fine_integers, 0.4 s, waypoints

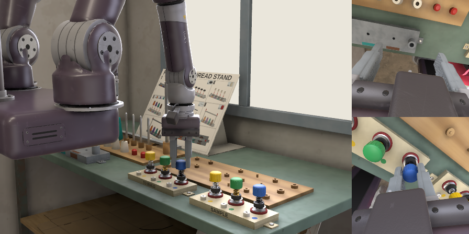R 374 -92 72, -1 0 -100, 72 -69 0, 26. L 396 311 190, 0 0 -100, 0 -100 0, 94. Base. Camera -360 -944 385, 63 75 -17, 76 -65 -1
37368,-9231,7209,-28875,-12312,104,2552,39585,31093,18977,31406,0,-35,9400,0,0,0

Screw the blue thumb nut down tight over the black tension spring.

37393,-9263,7233,-31256,2666,94,0,39563,31088,18981,31409,0,-50,9400,12,1,0
